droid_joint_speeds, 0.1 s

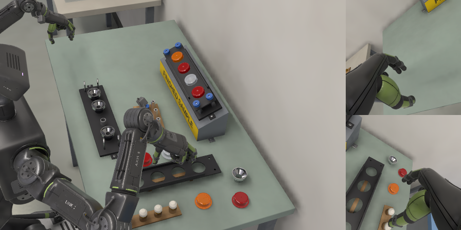R joints 121 73 -81 114 81 -104 57, 410 -368 199, 0 0 -100, 93 -38 0, 91, tips 15 -7 124, 23 97 126, 6 101 125, -10 40 66, -21 39 60. L joints 120 97 -87 110 91 -85 10, 369 474 134, 1 1 -100, -100 4 -1, 62, tips 15 -8 124, 24 -85 125, 7 -85 125, -10 -40 66, -21 -39 60. Torso joints 302. Base. Camera -95 -1113 1261, 40 60 -70, 86 -51 5

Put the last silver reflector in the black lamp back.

[-0.34, -0.19, -0.13, -0.43, -0.31, 0.42, -0.18, 0.27, 0.000, 0.036, 0.002, 0.000, 0.000, 0.000, 0.000, -0.040, 0.000, 0.000, 0.000, 0.000, 0.000, 0.000, 0.000, 0.00, 0.00, 0.00, 0.00, 0.00, 0.00, 0.00, 0.35, 0.000, 0.000, 0.000, 0.000, 0.000, 0.000, 0.000, 0.000, 0.000, 0.000, 0.000, 0.000, 0.000, 0.000, 0.000, 0.000, 0.000, 0.000, 0.00]
